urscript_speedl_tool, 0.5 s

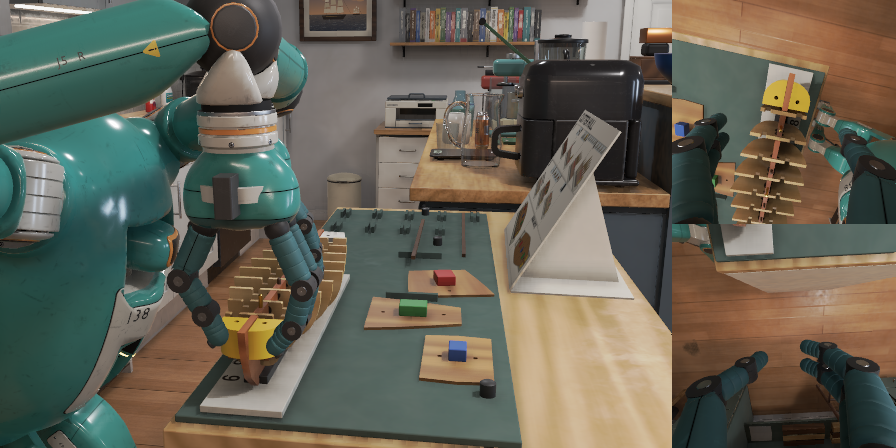R -71 218 557, 2 100 0, 99 -2 -16, 34, tips 0 -26 145, 12 25 146, -12 25 147. L -92 229 783, 2 100 0, -100 2 1, 123, tips 0 70 147, 12 -70 148, -12 -70 148. Base. Camera 384, 0 23 97, 100 0 0

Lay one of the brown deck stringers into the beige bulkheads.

speedl(in_tool([0.000, 0.000, 0.000, 0.00, 0.00, 0.00]), a=5) # right
rq_move(186) # right
set_thumb([0.000, 0.000, 0.000]) # right
set_index([0.000, 0.000, 0.000]) # right
set_middle([0.000, 0.000, 0.000]) # right
speedl(in_tool([-0.016, -0.005, 0.000, 0.00, 0.00, 0.00]), a=5) # left
rq_move(0) # left
set_thumb([0.000, -0.007, 0.002]) # left
set_index([0.000, 0.008, 0.003]) # left
set_middle([0.000, 0.008, 0.003]) # left
set_base([0.000, 0.000, 0.000])
